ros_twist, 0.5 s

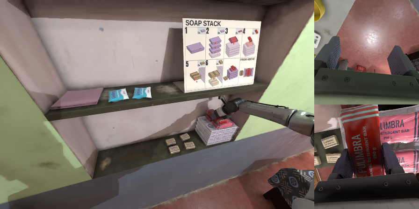R 372 -778 231, 44 -22 -87, -46 -89 0, 56. L 486 388 409, 0 0 -100, 0 -100 0, 94. Head -42 33. Camera 226 -60 714, 62 -57 -54, -67 -74 0

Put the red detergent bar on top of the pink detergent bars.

right_twist: {linear: {x: -0.032, y: -0.061, z: 0.000}, angular: {x: -0.01, y: 0.00, z: -0.06}}
right_gripper: {position: 0.043}
left_twist: {linear: {x: 0.000, y: 0.000, z: 0.000}, angular: {x: 0.00, y: 0.00, z: 0.00}}
left_gripper: {position: 0.094}
head: {pan: 0.00, tilt: 0.00}
